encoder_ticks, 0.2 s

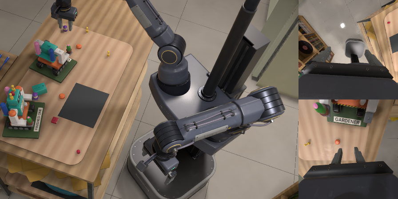R joints 52 32 -9 67 -6 64 -97, 327 -668 992, 1 0 -100, 65 -76 0, 38. L joints -13 20 0 79 -20 86 16, 475 198 1190, 0 0 -100, 0 -100 0, 110. Torso joints 579. Base. Camera 860 432 2237, -42 -36 -83, -79 60 13
2642,2410,1951,2808,1982,2781,939,38,1896,2279,2051,2948,1825,3024,2229,110,579,0,0,2048

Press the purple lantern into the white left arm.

2712,2493,1957,2697,2008,2801,884,38,1896,2279,2051,2948,1825,3024,2230,110,579,0,0,2048
